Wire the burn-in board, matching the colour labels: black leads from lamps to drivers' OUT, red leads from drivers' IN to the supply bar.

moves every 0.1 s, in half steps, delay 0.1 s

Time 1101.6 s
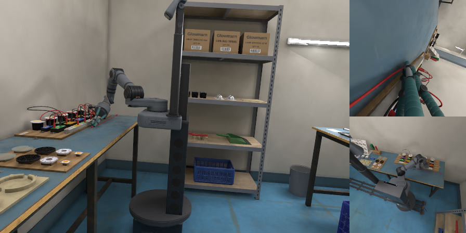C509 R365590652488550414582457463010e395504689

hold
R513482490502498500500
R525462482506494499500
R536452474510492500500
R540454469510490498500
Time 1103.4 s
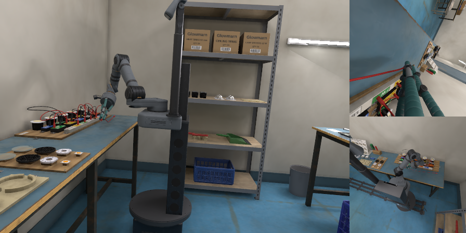C509 R390572633501562422587461471010e410478664

R589450435514476500500
R558440458522470500500
R520434487529464503500
R471442519535466506500
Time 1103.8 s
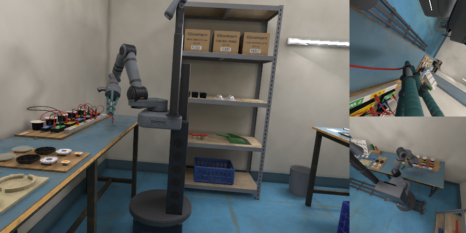C509 R402559624515576436593468484010e424465640

R429454546538472512500
R403466561541476516500
R393478564541480518500
R389486563542484521500
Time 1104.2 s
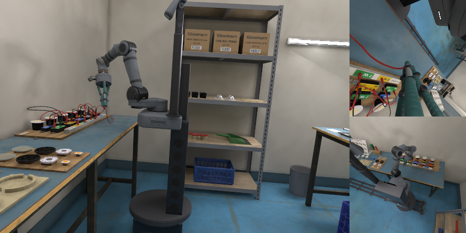C509 R384551636517592466598480494010e421465634

R390494561542484523500
R395502554545486527500
R402512546545488527500
R409518539545488529500
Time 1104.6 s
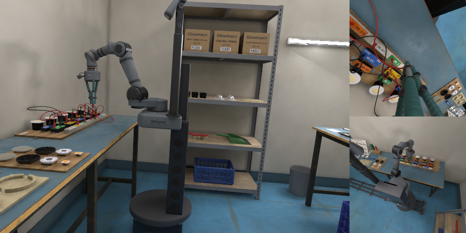C509 R362552648503600499600497502010e415467631

R410526535546490531500
R414536532546490531500
R418546530543490529500e489532459
R433558523534492525500
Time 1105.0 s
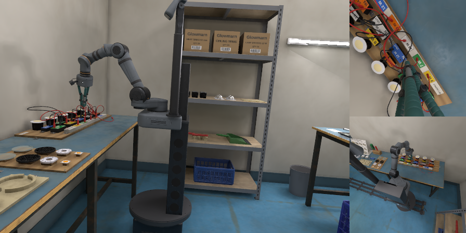C509 R344560655482594530598515511010e412471623

R452564514526494520500
R471556507516494514500
R482540503510496509500
R492520501
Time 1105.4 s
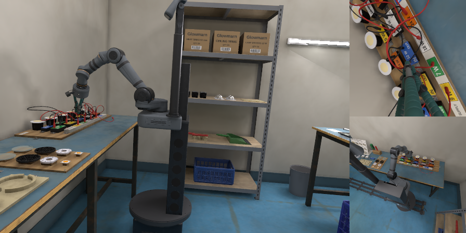C509 R337571657471586542596523518010e409478620

R496508501
hold
hold
hold
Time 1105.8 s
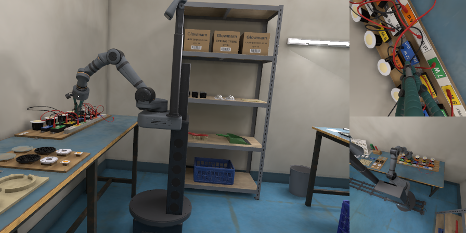C509 R337572657471586542596524518010e409479619

hold
hold
hold
hold
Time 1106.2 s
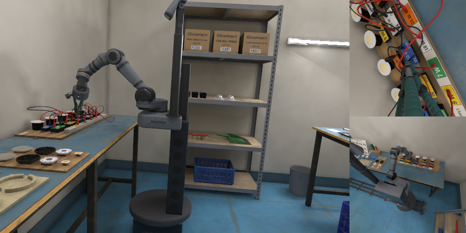C509 R337572657471586542596524518010e409479619

hold
hold
hold
hold
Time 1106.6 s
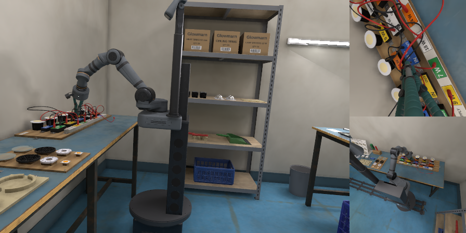C509 R337572657471586542596524518010e409479619

hold
R501506496
R503512491
R502512498
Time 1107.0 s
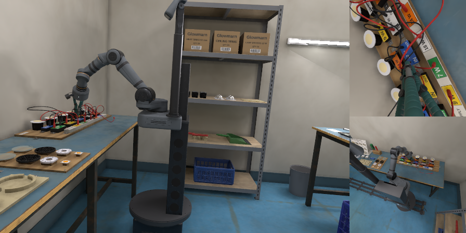C509 R337573657471586542596524518010e408479619

R501510504
R499510508
R499510508
R501510504
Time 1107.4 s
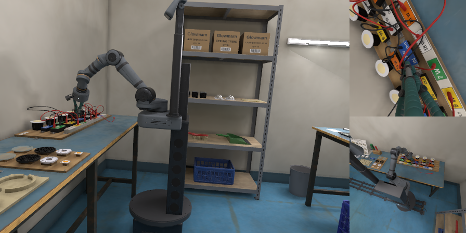C509 R337575658471586542595524518010e408480619

R500512500
R500514500
hold
hold
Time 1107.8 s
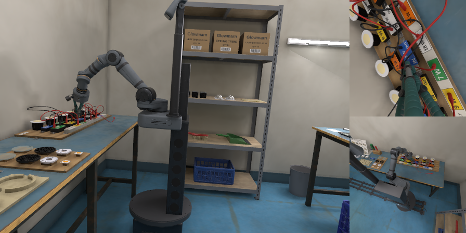C509 R337576657470586542595524518010e408481619

hold
R502510502
R502522502
R502534502
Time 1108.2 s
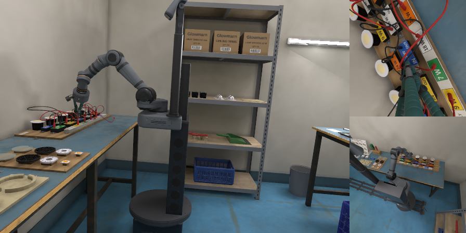C509 R337577657470585542595525518010e408481619

R501534504498502498500
hold
R501516504
R500502502
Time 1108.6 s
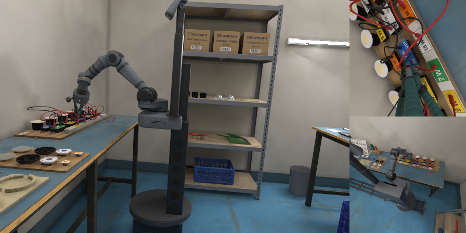C509 R337577657469585542595526518009e408482619

R500500502
hold
hold
R500500502500500500514
